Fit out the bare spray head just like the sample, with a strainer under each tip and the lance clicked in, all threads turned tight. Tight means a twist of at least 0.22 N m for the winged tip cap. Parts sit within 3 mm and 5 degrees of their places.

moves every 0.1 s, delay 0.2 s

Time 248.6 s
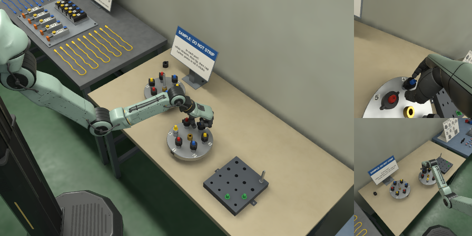C548 R533834534499600500599501512028t519523649i519589650m508552590r487548580e422793507

Rt501504500i501495500
Rt500508500i501492500
Rt500510500i501490500
Rt500511500i501489500
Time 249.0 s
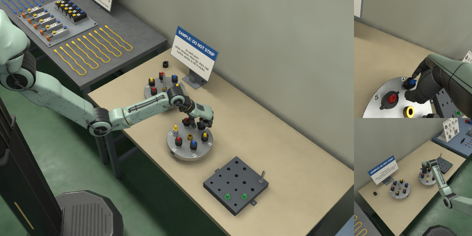C548 R533834535500600500599500512027t519524649i519588650m508552590r487548580e421793507

Rt500501499i500497499
Rt501511497i502487496m500500498r500500498
Rt502522493i504476492m500499496r500500496
Rt503528491i505472490
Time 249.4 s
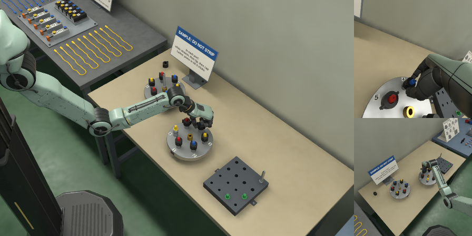C548 R533834534500600500599500512015t519532649i520580651m508552590r487548580e422793507

R500499500500508500500m500500496r500500496
R500499500500519500500t503529491i504472490m500500496r500500497
R499499500500525500500m500500496r500500497
R499499500500526500500t506528491m500500496r500501497
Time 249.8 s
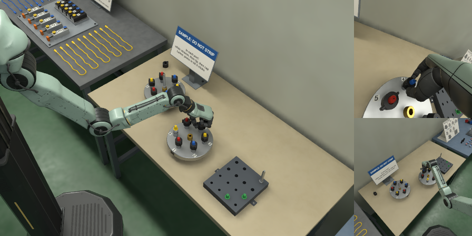C548 R533834534500600500600500507013t519533648i521578650m508552585r487549575e421793507

R500499499499526500500t508527491i504474491m500500496r500501497
R500499499499526500500t509529490i505472490m500500496r500501497
R500499499499526500500i505473490r500501497
R500499499499526500500t510529490m500501498
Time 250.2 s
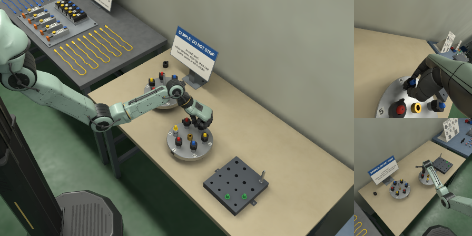C548 R533834534500600500595500469012t515533648i521578649m509552580r487549571e422792512

R500499500500526501500r500501498
R500499499500526501500
R499499499500527500500t514530490m500502499r500501499
R499499499499527500500
